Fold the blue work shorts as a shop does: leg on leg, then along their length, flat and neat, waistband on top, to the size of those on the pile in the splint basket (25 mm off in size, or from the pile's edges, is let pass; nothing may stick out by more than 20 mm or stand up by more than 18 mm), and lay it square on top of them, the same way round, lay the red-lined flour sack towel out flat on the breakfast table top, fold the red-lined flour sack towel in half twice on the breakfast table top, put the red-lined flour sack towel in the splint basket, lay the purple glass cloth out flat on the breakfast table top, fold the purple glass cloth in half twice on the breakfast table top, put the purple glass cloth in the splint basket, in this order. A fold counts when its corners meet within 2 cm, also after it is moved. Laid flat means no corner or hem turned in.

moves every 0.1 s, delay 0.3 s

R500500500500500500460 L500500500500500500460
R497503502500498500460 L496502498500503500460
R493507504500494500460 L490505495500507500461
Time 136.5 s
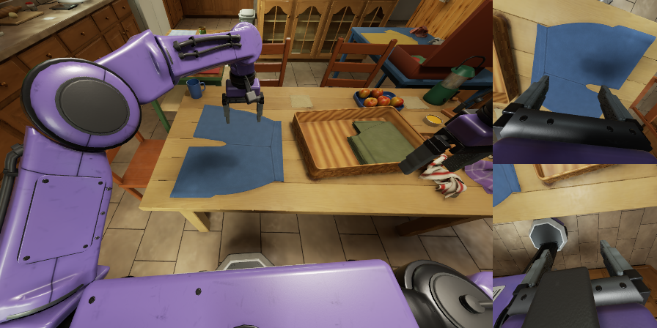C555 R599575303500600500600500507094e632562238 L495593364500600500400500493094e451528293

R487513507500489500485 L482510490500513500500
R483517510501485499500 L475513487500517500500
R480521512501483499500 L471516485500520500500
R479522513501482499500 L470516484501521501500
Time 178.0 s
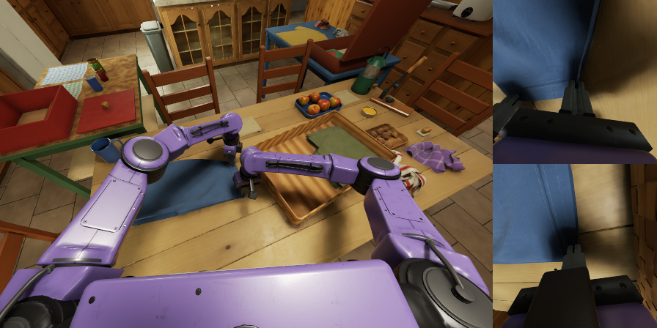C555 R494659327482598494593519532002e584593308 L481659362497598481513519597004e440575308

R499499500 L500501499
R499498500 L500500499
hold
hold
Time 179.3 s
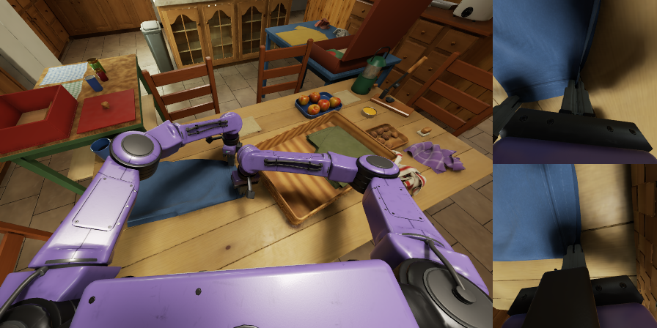C555 R492656326484599495593517532002e582592309 L481656361497599484517517597004e436571307

R500487500501500497500 L500487500503504499500e492489499
R500491500 L500490500502503500500e495493499
R500494500 Le497497499
hold
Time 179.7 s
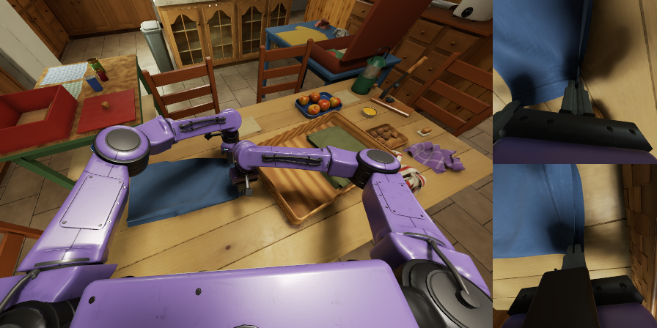C555 R492650326488599496594512532002e580588311 L481650361497599488525513596004e432567307

L500499500
hold
hold
hold
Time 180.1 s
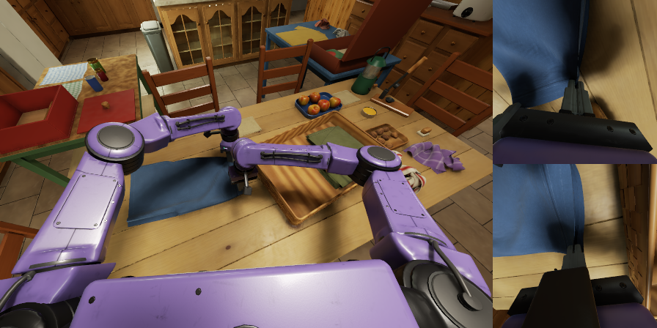C555 R492648326490599497594511532002e580586311 L481648361497599490527511596004e430565307

R500494500501500499500 L500494500501505499500
R500487500502500499500 L500487500502510498500
R500478500504500499500 L500478500503515497500
R501472500504500498500e501484503 L500473499503518496500
R502469500505500498500e501482503 L500470499504520496500
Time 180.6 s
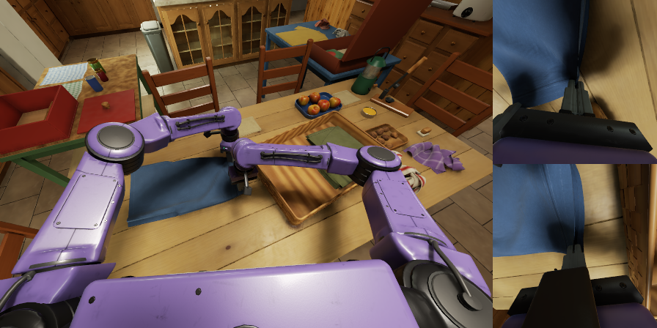C555 R492648326490599497594510532002e580586311 L480648361497599490528511595004e430565307

R502468500504500498500e500480503 L501469499504522496500
R503468501505500498500e502479502 L501469500503522498500
R504467501505500498500e503480501 L503468500502522499500
R505467501506500498500 L505468501502521500500
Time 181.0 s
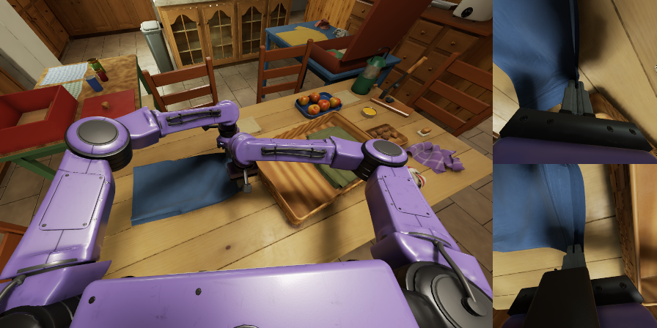C555 R492639326492600502594507533002e580581312 L481639361500600494547505588004e425560306

R506467501506500499500 L507468501502521500500
R507467502506501499500 L508468502502521500500
R509467502506501499500e508478497 L509467503502521500500
R510467503505500499500e509480496 L510468503502519500500
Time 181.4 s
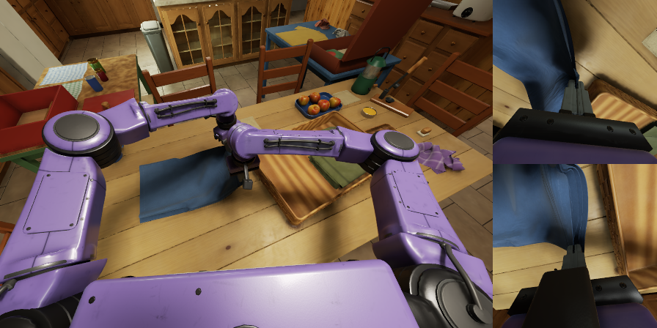C555 R494628327493599508594504533002e581574313 L481628361501600497568502573004e423555304

R510468502504500500500e510482495 L510468504501517500500
R511467503504500500500e510484495 L511468504501514500500
R511468503504500500500e512483494 L513469505500513500500
R513469504504500500500e513484493 L514469505501512500500
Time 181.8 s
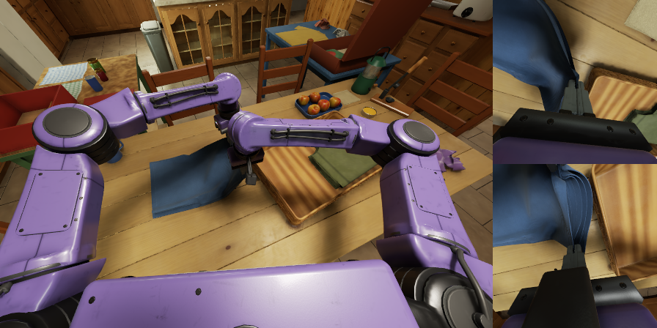C555 R496616328494599516595501532002e583565312 L484616361500600499584500554004e424551304

R514470505504500501500e514486492 L515471505500512500500
R517471505 L517471505
R517473505502500501500 L518473506500505500500
R515478504 L516478505
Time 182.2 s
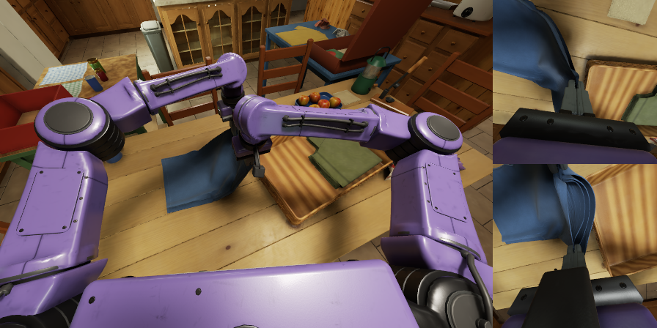C555 R500605329493598521594500533002e587560310 L489606363500600499592500539004e429549304

R512485503501500500500 L512485504
R507492502 L506492502501500500500
hold
R500499500 L500499501
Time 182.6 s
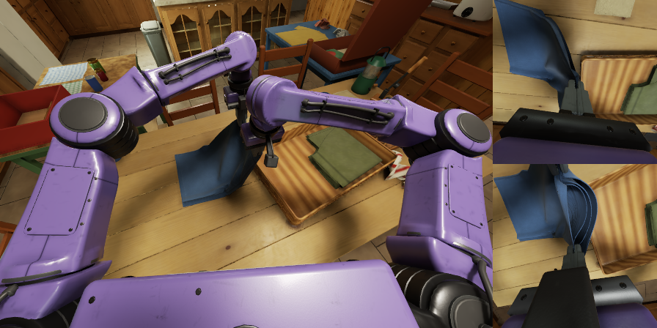C555 R506595331492597524595500533002e592556307 L494596365500600499595500532004e437546303

hold
hold
hold
hold
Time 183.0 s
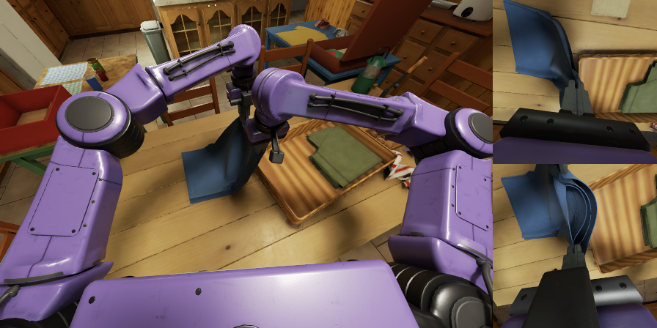C555 R508593332492597524595500533002e594555306 L496594365500600500595500532004e439546303

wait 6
R493499500 L493499501
R486498499500499500500e488499506 L485499502501499501500
R476498499e479498510 L475499502
R470498498501498500500e474498511 L469499502500498500500e473500499
